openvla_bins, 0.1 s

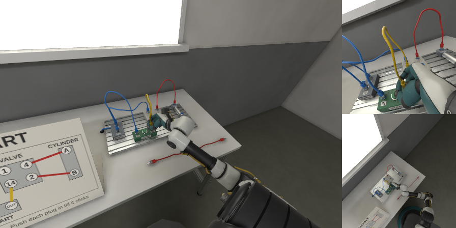R -124 59 676, -85 43 32, -4 -65 76, 0, tips 18 41 106, 19 50 107, 7 45 62, -10 43 56, -22 42 51. Base. Head -41 36. Camera 565, 7 -76 -65

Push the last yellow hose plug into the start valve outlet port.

128 129 129 128 128 128 0 128 128 128 128 128 128 128 128 128 128 128 128 128 128 128 128 128 128 128 128
